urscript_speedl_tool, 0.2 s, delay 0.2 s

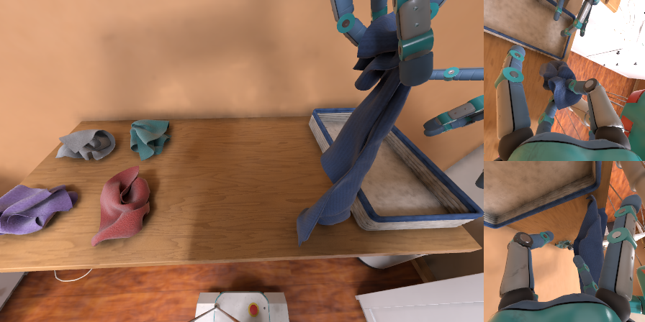R 293 161 213, -65 75 14, -72 -54 -44, 47, tips 0 -30 123, 92 0 112, 0 30 123, -96 0 109. L 141 45 192, 48 86 -18, 81 -51 -29, 2, tips 0 11 122, 75 0 122, 0 -5 122, -75 0 122. Base. Head 0 48. Camera 355, 0 74 67, 100 0 0

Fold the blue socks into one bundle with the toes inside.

speedl(in_tool([0.005, -0.016, -0.012, 0.24, 0.03, 0.26]), a=5) # right
rq_move(161) # right
set_thumb([0.000, 0.000, 0.000]) # right
set_index([0.000, 0.000, 0.000]) # right
set_middle([0.000, 0.000, 0.000]) # right
set_ring([0.000, 0.000, 0.000]) # right
speedl(in_tool([0.043, -0.111, 0.017, 0.08, 0.01, 0.00]), a=5) # left
rq_move(255) # left
set_thumb([0.000, 0.000, 0.000]) # left
set_index([0.000, 0.000, 0.000]) # left
set_middle([0.000, 0.000, 0.000]) # left
set_ring([0.000, 0.000, 0.000]) # left
set_base([0.000, 0.000, 0.00])
set_head([0.00, 0.00])
